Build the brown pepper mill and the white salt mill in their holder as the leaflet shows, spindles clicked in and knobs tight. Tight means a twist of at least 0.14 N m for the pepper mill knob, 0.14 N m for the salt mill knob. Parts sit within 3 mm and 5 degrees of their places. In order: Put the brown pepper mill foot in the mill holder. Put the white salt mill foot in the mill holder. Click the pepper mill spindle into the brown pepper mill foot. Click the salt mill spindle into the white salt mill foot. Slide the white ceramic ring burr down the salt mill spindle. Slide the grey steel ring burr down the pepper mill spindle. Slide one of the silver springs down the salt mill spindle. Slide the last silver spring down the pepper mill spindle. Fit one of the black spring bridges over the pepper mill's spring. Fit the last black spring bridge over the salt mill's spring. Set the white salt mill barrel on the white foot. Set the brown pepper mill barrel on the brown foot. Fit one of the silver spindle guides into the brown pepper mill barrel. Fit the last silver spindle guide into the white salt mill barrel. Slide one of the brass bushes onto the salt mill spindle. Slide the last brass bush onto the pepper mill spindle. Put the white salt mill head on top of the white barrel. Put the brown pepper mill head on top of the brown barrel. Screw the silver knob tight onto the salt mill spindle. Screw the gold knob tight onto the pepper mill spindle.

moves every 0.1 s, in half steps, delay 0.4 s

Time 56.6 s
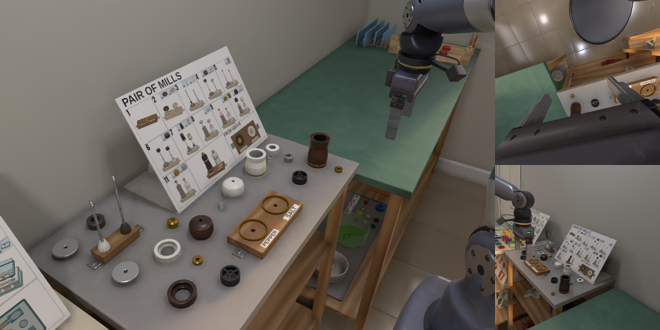C535 R583605443500600501446501416110e590513365

hold
B505500500
B518501500
B534502500
B543502500
B540502500
B529501500
B513501500
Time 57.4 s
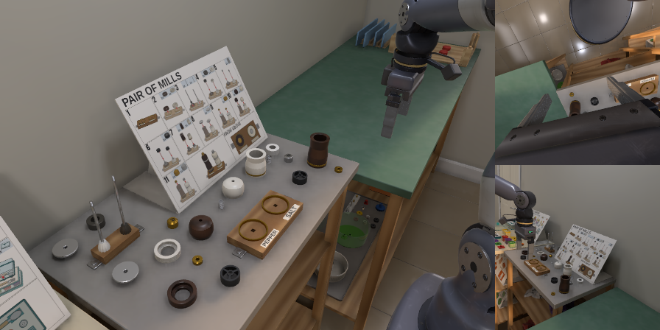C535 R579605445500600501446500416110e587513367

R506498497
hold
hold
hold
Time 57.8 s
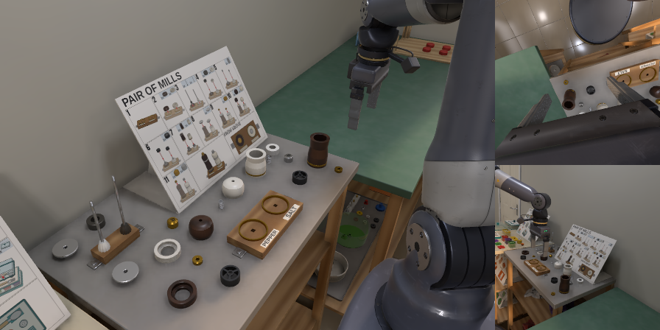C535 R565606453500600500446500416110e572513375

hold
hold
R485506486500492500461
R468514470499484499500
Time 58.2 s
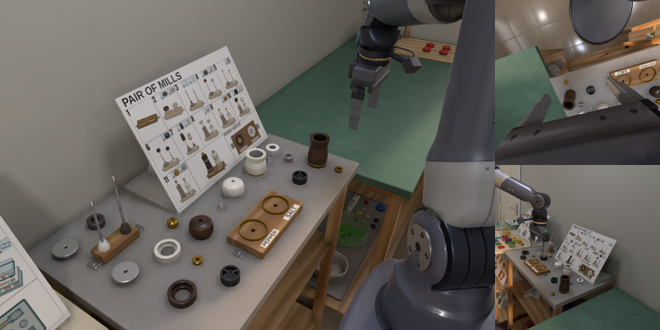C535 R566606452500600501446500416110e573513375

R446520452500476497500
R433526443498468496500
R427530437498464496500
R426530436497464497500
R427530435499464499500
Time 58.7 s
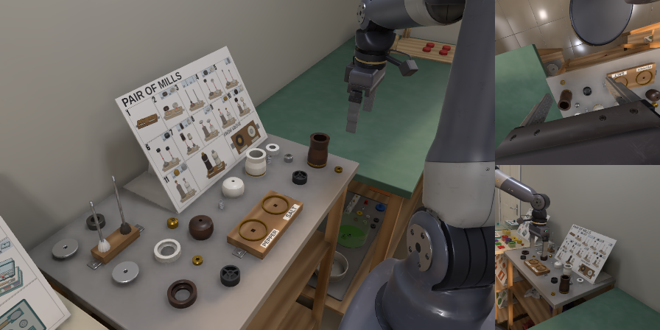C535 R562607449500600500451500413100e572513374

R428530436500466497500
R426530436498466496500
R426530436498464496500
R426530436499464499500
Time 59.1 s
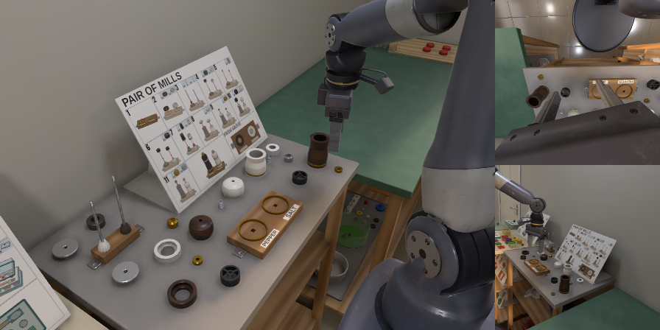C535 R545614435504600500478501403071e568512367

R426530436499464499500
R424532437500464497500
R424532437500464497500
R424530437500464497500
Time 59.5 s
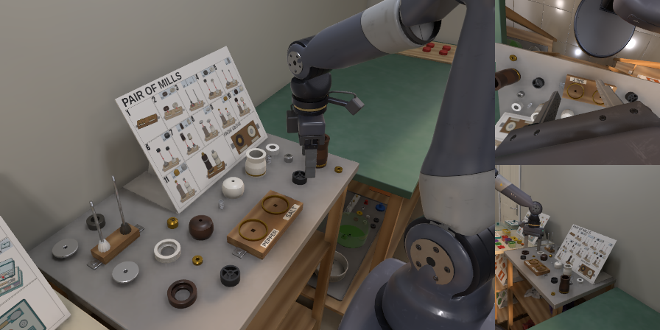C535 R529621421508600501504501400071e563512366

R426530436500464497500
R424532437500464497500
R424532437501464499500
R426530439501464499500
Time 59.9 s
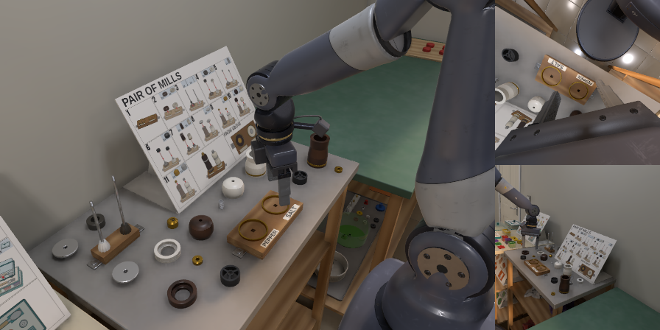C535 R512628407510599504531500405071e554513366

R424530440501466499500
R423532439501466499500
R424532440501464499500
R429534442501466499500
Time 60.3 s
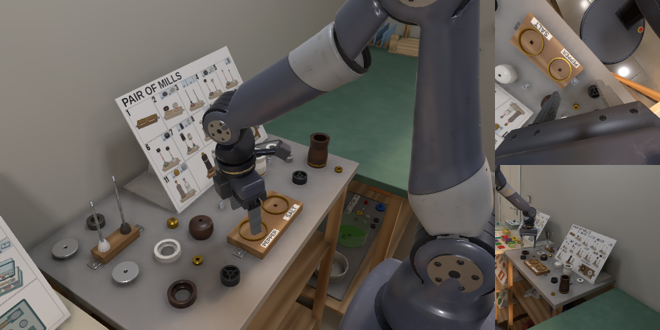C535 R496635393511599508555500417071e542517364

R433540446501468499500
R452542461501476499500
R474538478500488500500
R490522490499496501500
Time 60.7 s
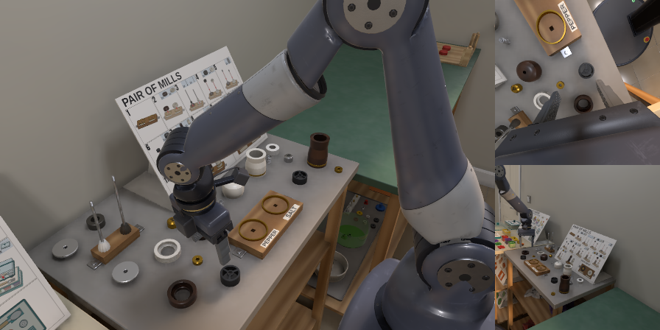C535 R479641380511599512575500434071e528523359

R499506499
hold
hold
hold
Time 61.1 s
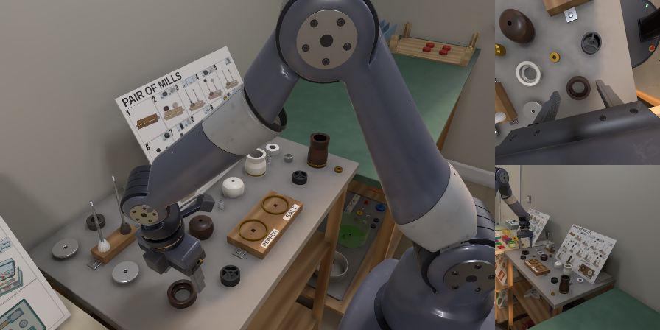C535 R470650372510598515584499446071e519529357

hold
hold
R503498503
hold
hold
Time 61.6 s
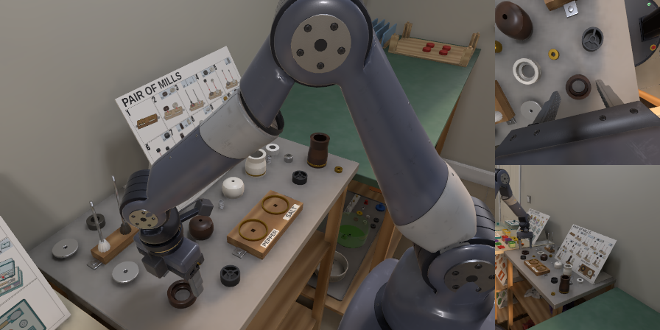C535 R470650372510598514584500446071e520529357

R503498500
hold
R501504499
R500516497501498501500
R498526496
R499530499
R500528500
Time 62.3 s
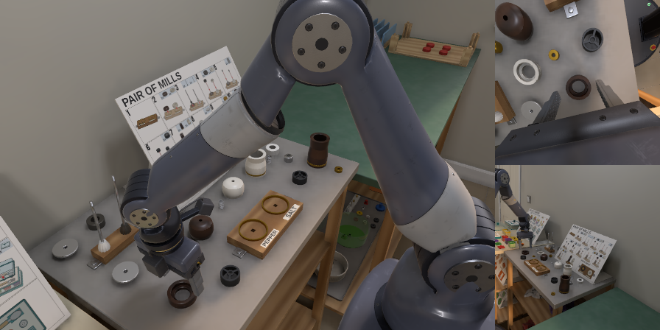C535 R470650372510599514584500446071e520529357

R501518501
R503508500
hold
hold
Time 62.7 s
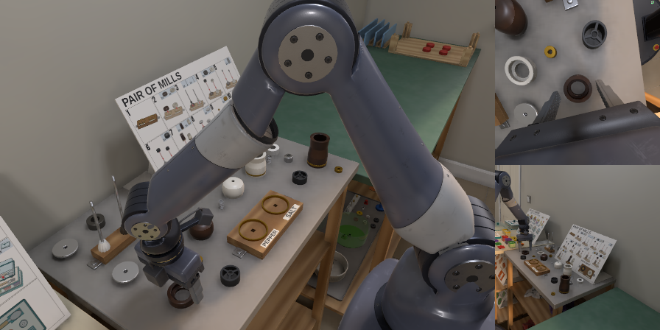C535 R469657372509598515585500447071e516532357

R501498501500500500460
R501500501500500500460
R503500500500500500460
R503498500500500500460
